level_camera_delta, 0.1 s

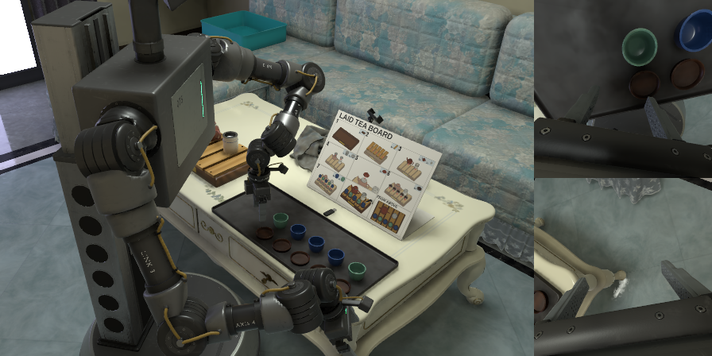R 204 958 794, 49 87 4, -8 9 -99, 110. L -23 979 1325, 0 100 0, 24 -1 -97, 70. Base. Camera 1505, 0 54 84, 100 0 0

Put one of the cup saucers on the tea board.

R500500500 L513507467501504500500 B500500500
